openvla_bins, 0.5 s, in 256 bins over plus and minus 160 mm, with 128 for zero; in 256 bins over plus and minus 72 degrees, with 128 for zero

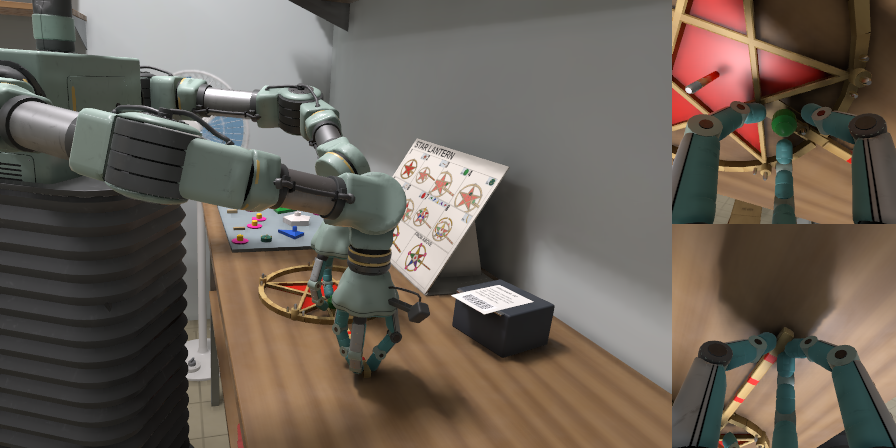R 36 203 750, -6 96 28, -96 2 -28, 7, tips 0 -17 146, 6 6 143, -6 6 143. L -3 136 936, -6 96 28, 98 12 -19, 40, tips 0 28 146, 24 -14 147, -25 -14 146. Base. Camera 418, 6 -96 -28

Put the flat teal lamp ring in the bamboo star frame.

128 128 128 128 128 128 0 128 128 128 128 128 128 128 128 128 121 93 137 128 127 128 72 128 128 128 128 128 128 128 128 128 128 128 128
